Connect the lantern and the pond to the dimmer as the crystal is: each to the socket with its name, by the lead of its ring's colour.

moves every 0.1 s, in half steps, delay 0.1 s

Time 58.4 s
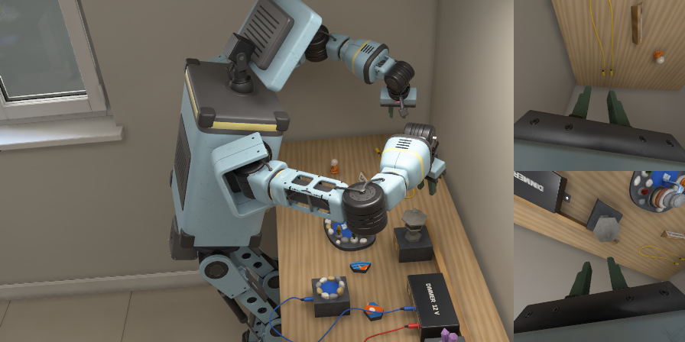C537 R594785597519597517432500573030e539734521 L590785698508591541402500520030e526724720

B503504537
B502503527
B501502517
hold
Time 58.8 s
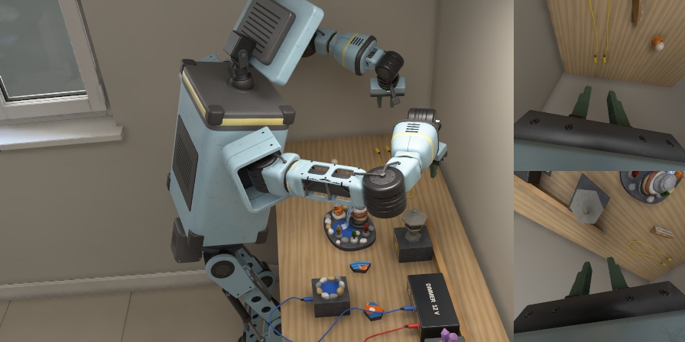C537 R598785614517597519425500566030e552734534 L583785714504591542400500510030e516724730

hold
hold
hold
hold
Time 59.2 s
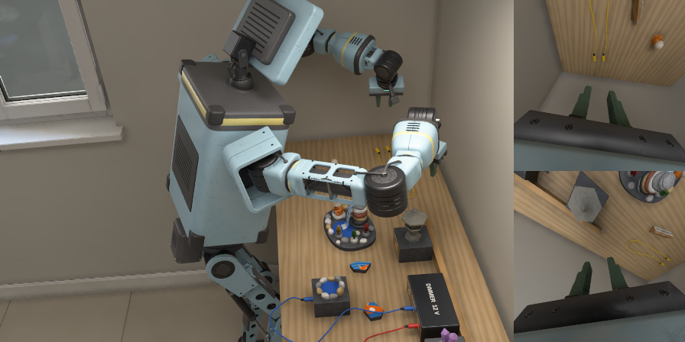C537 R598785614517597519424500565030e553734535 L583785714504591542400500509030e515724731

hold
L500518502500496500500
L501540504500490500500
L499570506500484500500
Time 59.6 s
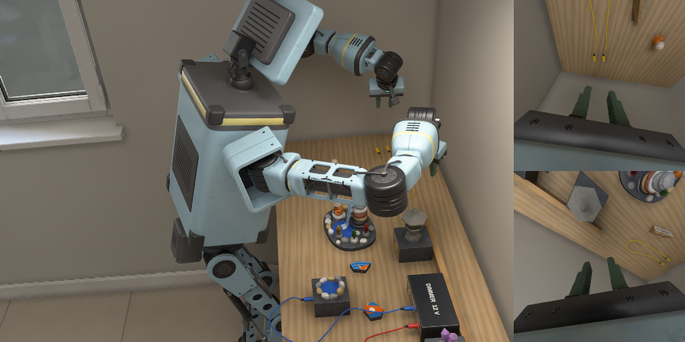C537 R598785615517597519424500565030e553734535 L583787715503591542400500507030e516725731

L500590510500480500500
L499602515500478500500e512556489
L499600516500480500500
L498596519500484500500
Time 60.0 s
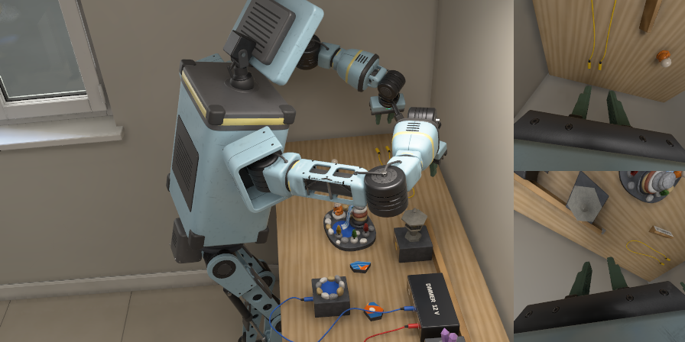C537 R598785615517597519424500565030e553734535 L583807717497591542400500493030e518735729

L496596523500486500500
L497592527500490500500
L497584527500494498500e499546494
L496562523500498498500e498532498
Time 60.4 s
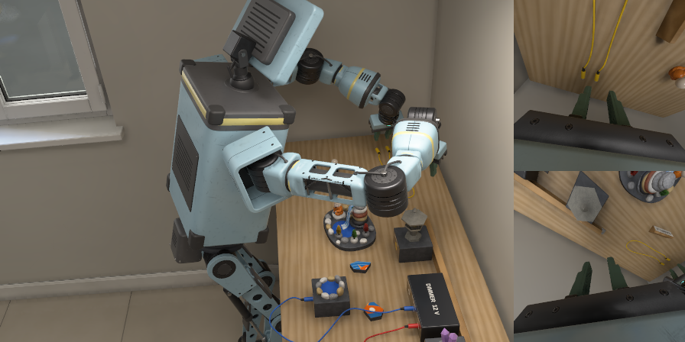C537 R598785615517597519424500565030e553734535 L582827722493591541401499484030e519749727

L497540517e498522500
L498524509500500500500
L501510504
L500502502
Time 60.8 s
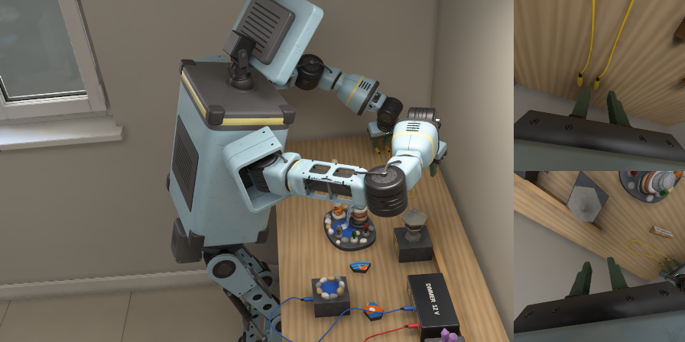C537 R598785615517597519424500565030e553734535 L582835725493591541401500483030e519754727

hold
hold
hold
L501510506
L501524514
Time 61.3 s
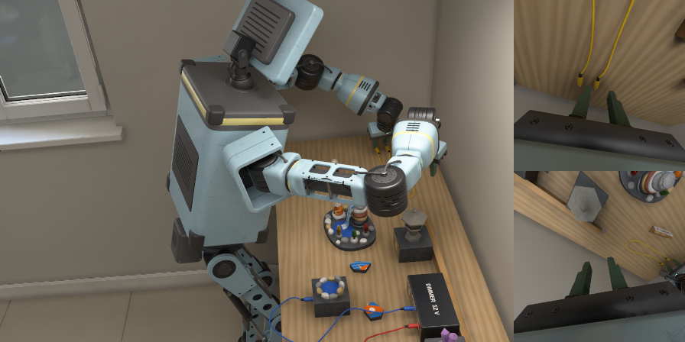C537 R598785615517597519424500565030e553734535 L582835726493591541401500483030e519754727

L501540524
L502546530
L501544526500502500500
L500536520
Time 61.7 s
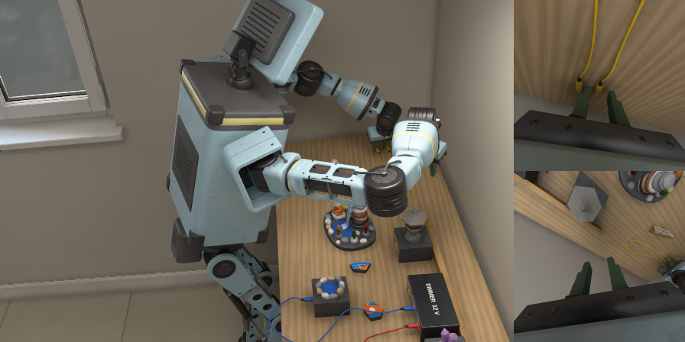C537 R598785615517597519424500565030e553734535 L582843731493591541401500483030e518760726

L500526510
L499518504
L500508500
hold
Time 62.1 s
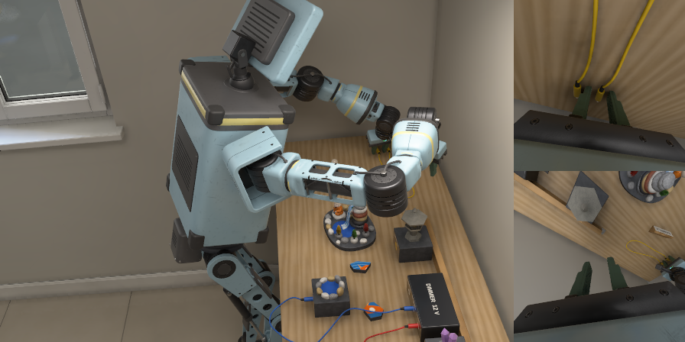C537 R598785615517597519424500565030e553734535 L582848733493591542401500484030e517764725

hold
hold
L500504500
L500500500500500500471
hold
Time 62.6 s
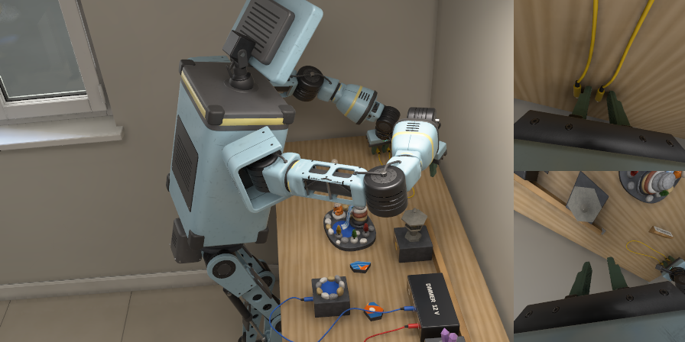C537 R598786615517597519424500565030e553734535 L582848733494591542401500484030e517764725

hold
hold
L498496500
L499482496
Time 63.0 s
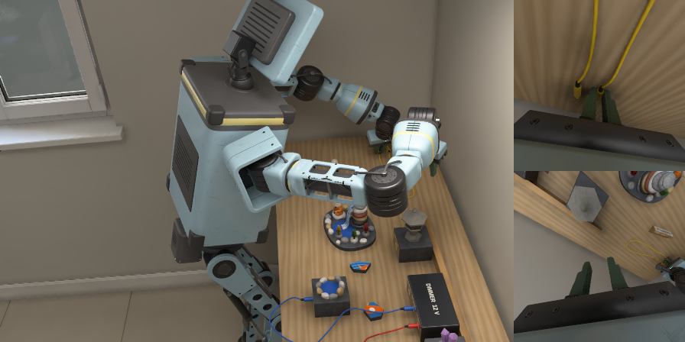C537 R598785615517597519424500565030e553734535 L582848733494591542401500484011e517764725

L502464489
L504440479500502500500e506454511
L504422469498506500500e509442513
L508414458500512502500e503438507
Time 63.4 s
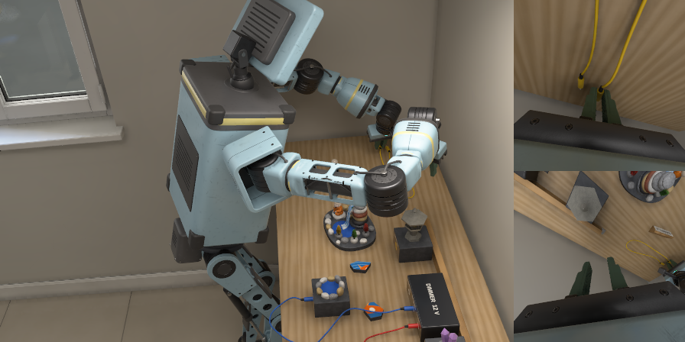C537 R598785615517597519424500565030e553734535 L582838730494591542401501485011e518758728

L508418447500520502500e504444501
L511424439500530500500e504448497
L514428434500536500500e503450493
L513436432500538500500e504456487
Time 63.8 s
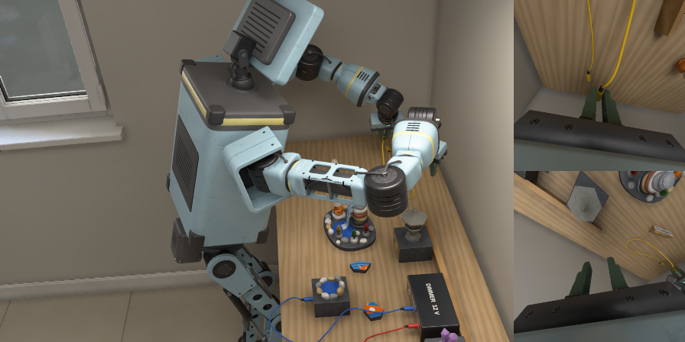C537 R598785615517597519424500565030e553734535 L584821718502591542400500503011e519746729

L511442433500540500500e505462485
L514438434500540500500e501460485
L512444435498538500500e503464483
L512444435498538500500
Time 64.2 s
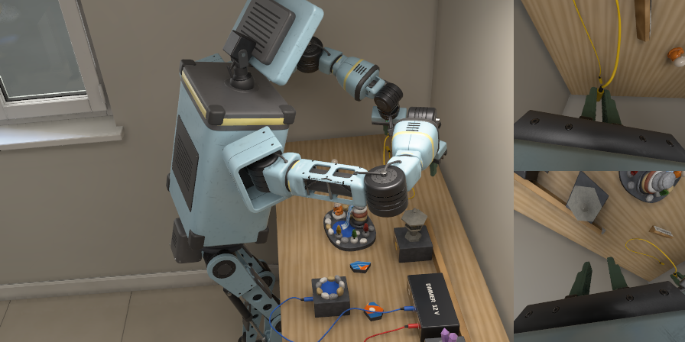C537 R598785615517597519424500565030e553734535 L587808703513590540405500532011e520737725

L513440432500540500500
L511444433500538500500
L512442435500538500500
L512442435500540500500
